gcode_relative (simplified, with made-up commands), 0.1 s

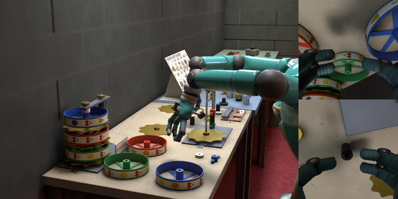R 556 -60 65, 2 8 -100, 14 99 8, 33, tips 0 -26 129, 12 25 131, -12 25 131. L 501 443 105, 32 19 -93, -53 85 0, 38, tips 0 28 129, 12 -27 130, -12 -27 131. Base. Camera 82 1750 597, 35 -90 -24, -93 -36 -1

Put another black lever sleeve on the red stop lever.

T2 G91 G1 X6.9 Y5.4 Z-3.5 A0.2 B0.0 C0.2 S37.9
